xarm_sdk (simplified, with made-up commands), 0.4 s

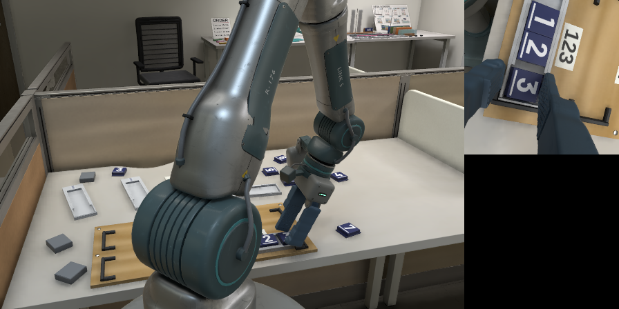R 276 -285 36, 16 36 -92, 98 -19 9, 43. Base. Camera -401 147 532, 84 -38 -38, -41 -91 0
arm.set_servo_cartesian([276.2, -285.3, 35.6, 174.2, -22.3, 81.2])
arm.set_gripper_position(411)
base.move(0.0, 0.0, 0.0)

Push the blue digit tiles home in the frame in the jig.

arm.set_servo_cartesian([275.4, -288.7, 36.3, 174.1, -20.5, 81.0])
